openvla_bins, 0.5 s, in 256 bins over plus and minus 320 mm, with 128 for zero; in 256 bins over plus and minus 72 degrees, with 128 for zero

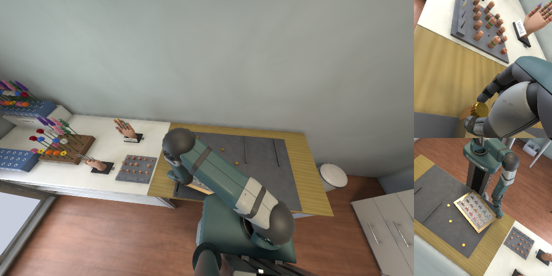R -210 276 909, 0 56 83, -82 -47 32, 12, tips 17 30 124, 16 71 126, 6 43 74. Base. Camera 967, 0 -56 -83

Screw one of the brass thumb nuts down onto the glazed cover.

133 123 132 128 130 132 33 127 126 128 128 128 128 128 128 128 128 128 128
